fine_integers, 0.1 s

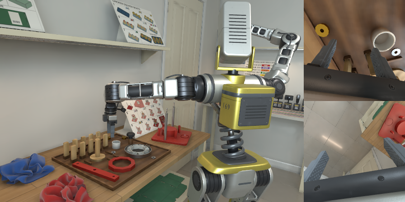R 378 -244 518, 0 0 -100, 0 100 0, 110. L 449 489 76, 0 0 -100, -99 -17 0, 68. Base. Camera -788 583 522, 95 -26 -20, -26 -97 4
37799,-24417,51759,2,31410,4,11000,44939,48880,7559,-24027,20232,69,6843,0,0,0

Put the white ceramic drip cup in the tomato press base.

37796,-24415,51759,1,31409,4,11000,44502,48614,7859,-24122,20133,-67,6843,-6,0,3
